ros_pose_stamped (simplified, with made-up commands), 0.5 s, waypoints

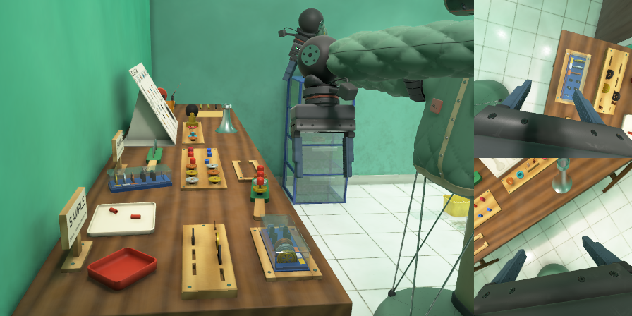R 514 -427 243, 32 -13 -94, -38 -92 0, 110. L 680 426 145, 2 31 -95, 100 -5 1, 82. Base. Camera 961 1151 383, -16 -95 -27, -99 16 2
right_pose: {position: {x: 0.5142, y: -0.4268, z: 0.2428}, orientation: {x: 0.966, y: -0.191, z: 0.172, w: 0.033}}
right_gripper: {position: 0.1100}
left_pose: {position: {x: 0.6798, y: 0.4256, z: 0.1453}, orientation: {x: -0.714, y: -0.681, z: -0.119, w: 0.107}}
left_gripper: {position: 0.0816}
base: {forward: 0.0000, left: 0.0000, turn_left: 0.000}

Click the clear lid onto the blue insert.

right_pose: {position: {x: 0.5152, y: -0.4271, z: 0.2422}, orientation: {x: 0.966, y: -0.191, z: 0.172, w: 0.032}}
left_pose: {position: {x: 0.6730, y: 0.4248, z: 0.1498}, orientation: {x: -0.714, y: -0.681, z: -0.116, w: 0.109}}
